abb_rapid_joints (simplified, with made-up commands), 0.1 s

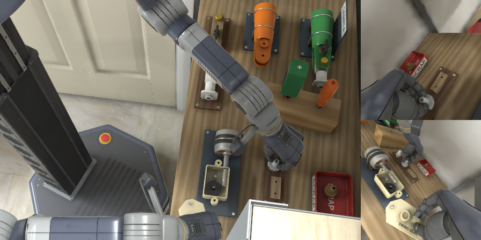R joints 67 20 -89 100 30 -64 -16, 440 -92 920, 0 0 -100, 76 65 0, 7, tips 15 34 124, 23 56 125, 7 57 125, -10 43 56, -22 42 51. L joints 45 22 -69 80 8 -54 21, 532 158 864, 0 0 -100, -100 9 0, 8, tips 15 -34 125, 21 -59 126, 4 -53 126, -13 -52 122, -28 -53 109. Torso joints 719. Base. Camera 484 -277 1935, -18 36 -91, 89 46 1
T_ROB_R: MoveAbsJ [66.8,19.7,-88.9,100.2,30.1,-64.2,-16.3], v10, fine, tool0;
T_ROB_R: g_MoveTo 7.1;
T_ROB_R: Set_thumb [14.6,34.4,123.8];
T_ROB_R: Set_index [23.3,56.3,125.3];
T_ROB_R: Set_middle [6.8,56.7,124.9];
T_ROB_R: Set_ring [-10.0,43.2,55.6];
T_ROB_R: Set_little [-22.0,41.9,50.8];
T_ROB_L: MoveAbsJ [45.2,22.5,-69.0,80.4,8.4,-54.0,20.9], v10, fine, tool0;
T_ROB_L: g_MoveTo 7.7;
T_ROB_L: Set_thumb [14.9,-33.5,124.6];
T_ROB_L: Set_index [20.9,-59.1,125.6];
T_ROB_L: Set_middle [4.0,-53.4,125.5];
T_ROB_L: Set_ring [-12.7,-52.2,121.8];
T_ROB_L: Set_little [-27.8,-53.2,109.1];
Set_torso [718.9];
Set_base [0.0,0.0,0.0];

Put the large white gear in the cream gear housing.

T_ROB_R: g_MoveTo 0.0;
T_ROB_R: Set_thumb [15.7,49.2,118.8];
T_ROB_R: Set_index [21.8,48.4,122.3];
T_ROB_R: Set_middle [5.9,49.5,121.9];
T_ROB_R: Set_ring [-10.1,42.6,55.8];
T_ROB_R: Set_little [-21.7,42.0,50.9];
T_ROB_L: g_MoveTo 0.0;
T_ROB_L: Set_thumb [15.9,-47.5,120.6];
T_ROB_L: Set_index [20.9,-52.1,123.6];
T_ROB_L: Set_middle [4.0,-52.4,123.5];
T_ROB_L: Set_ring [-12.7,-51.4,121.7];
T_ROB_L: Set_little [-27.8,-53.6,109.5];
